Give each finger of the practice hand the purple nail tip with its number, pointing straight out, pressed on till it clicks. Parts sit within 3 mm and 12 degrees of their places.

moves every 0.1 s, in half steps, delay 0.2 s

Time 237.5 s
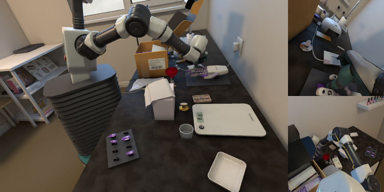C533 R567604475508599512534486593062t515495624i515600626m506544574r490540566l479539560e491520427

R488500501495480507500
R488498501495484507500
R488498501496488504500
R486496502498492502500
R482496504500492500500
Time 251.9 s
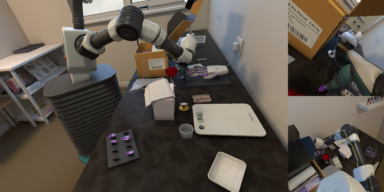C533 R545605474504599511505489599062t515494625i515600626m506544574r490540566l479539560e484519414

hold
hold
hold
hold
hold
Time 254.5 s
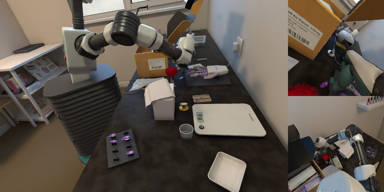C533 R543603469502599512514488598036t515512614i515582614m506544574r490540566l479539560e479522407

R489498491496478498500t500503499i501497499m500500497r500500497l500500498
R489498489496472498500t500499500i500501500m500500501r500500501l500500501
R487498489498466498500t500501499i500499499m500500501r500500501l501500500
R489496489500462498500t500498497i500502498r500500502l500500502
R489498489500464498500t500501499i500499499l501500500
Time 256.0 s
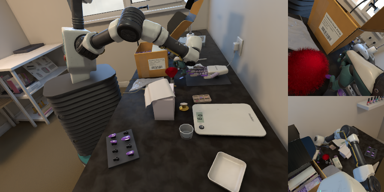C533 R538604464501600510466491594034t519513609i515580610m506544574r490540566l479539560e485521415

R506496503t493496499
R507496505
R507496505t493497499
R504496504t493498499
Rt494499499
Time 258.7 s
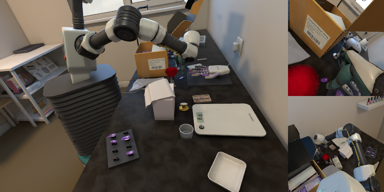C533 R541598467498600508491491599060t516496625i515598626m506544574r490540566l479539560e481519411

R511510505497532506500
R511512507497530508500
R509512507497524508500
R507512507497518506500
R503510506
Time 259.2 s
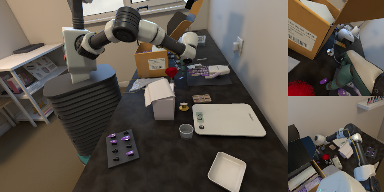C533 R545601468493599507522494597062t515494624i515600626m506544574r490540566l479539560e481519411

R500506504498502502500
R498502502
R498502500500500500500
hold
hold
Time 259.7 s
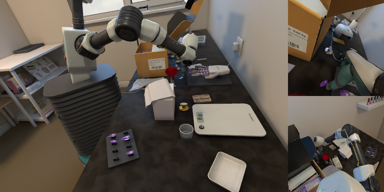C533 R546603469490599506528497596062t515494624i515600626m506544574r490540566l479539560e483519413

hold
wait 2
R498500502
R498506502
R496508502
R496504502
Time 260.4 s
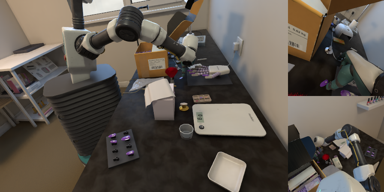C533 R546605469490599507528496596062t515494624i515600626m506544574r490540566l479539560e483520413

R494500505
R493496507
R493494507
R493490509
R491490509
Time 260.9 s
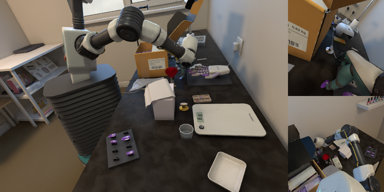C533 R546606470490599506528496596062t515494624i515600626m506544574r490540566l479539560e484520414

R489490511
R489492511
R489494511
R489496513
R489496513
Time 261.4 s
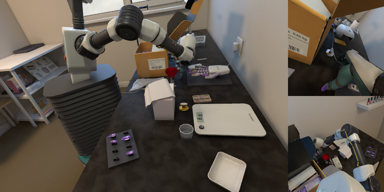C533 R544605473490599506528497596063t515494624i515600626m506544574r490540566l479539560e483519414

R491494509
R494492505
R498488500
R500486496
R503488490
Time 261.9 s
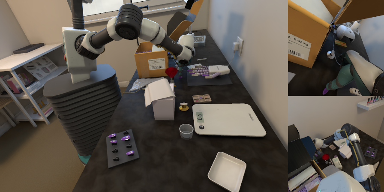C533 R543604475490599506528497596063t515494624i515600626m506544574r490540566l479539560e483518414

R506494483
R510498479
R512500479
R506498485
hold
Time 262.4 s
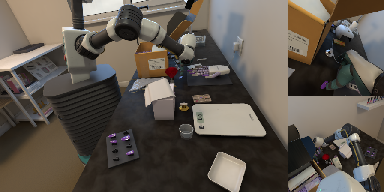C533 R545603471490599507528496596063t515494624i515600626m506544574r490540566l479539560e483519413

hold
hold
hold
R504500504502508500500
R508504503502516500500
R506506503504518502500
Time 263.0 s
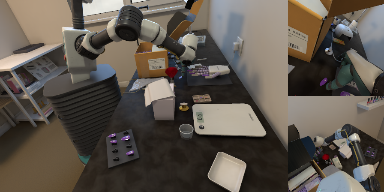C533 R546603470490599507528496596063t515494624i515600626m506544574r490540566l479539560e483519413

R502504502504516500500
R498502500502512500500
R496500500
R494498503500502500500
hold
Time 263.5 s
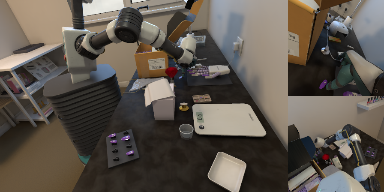C533 R548605470491599510540494591063t515494624i515600626m506544574r490540566l479539560e482521412

R496496502
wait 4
R496496502500504500500
R496494502500508500500
R496494502502510500500
R496492502502510502500
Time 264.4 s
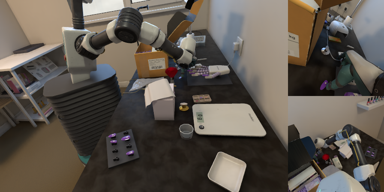C533 R547606471491599510542494591063t515494624i515600626m506544574r490540566l479539560e482521411

hold
hold
hold
hold
hold
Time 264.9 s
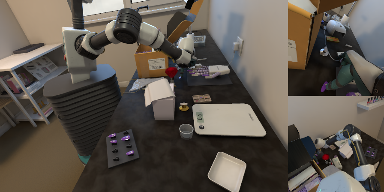C533 R547605471491599512547494588063t515494624i515600626m506544574r490540566l479539560e481521410

R498488500t500510500i500490499
R500478498498498498500t500513495i500488496
R500474498498496498500t500512493i500490494
R496478498500492498500t500510487i501488483
R492486497500486498500t501510486i501489486
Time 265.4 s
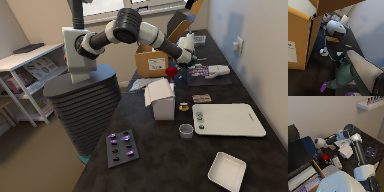C533 R548604471491599512547494588050t515502624i515590625m506544574r490540566l479539560e481520410

R489488493498480496500t501512489i501490489
R489490493498476496500t501512494i501490497
R487492493498476496500t500509498i501489499
R487494493498478496500t501510499i501489500
R487494493498478496500i501495500
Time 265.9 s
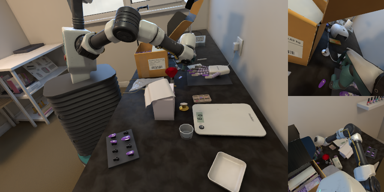C533 R547601470492599509534494594024t517520607i517574608m506544574r490540566l479539560e481519410

R487494493500478496500t501505500i501497500
R487496493500478496500t500499500
R489496493500478496500t499496500i500496499m500500499r500500499l500500499
R489494493498478496500t500499500i500499500m500500501r500500499l500500499
R489494491497472494500t500501499i500498499m499500500
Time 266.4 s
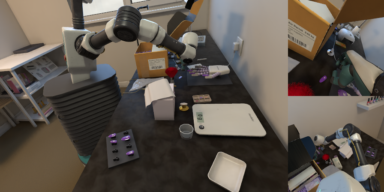C533 R544600468494600507515494599009t518530606i518564608m506544574r490540566l479539560e481519411

R487496489499466492500t501505498i501496498m500500498r500500498l500500499
R487496489499464490500t500501500i500499500m500501500r500500501l500500501
R487496489501464490500t500503499i500498499m500500499r500500499l501500500
R487494489501464488500t500501501i499503501m500500502r500500501l501500501
R487496491501466488500
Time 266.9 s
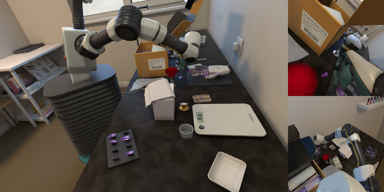C533 R542600466498600505489495599006t518531605i519560606m506544573r490540565l478539559e483519413

R489496491501468488500m500500501r500500501
R491496493503470490500i500501501
R491498493505472489500
R491500495505476489500
R491504493503478490500
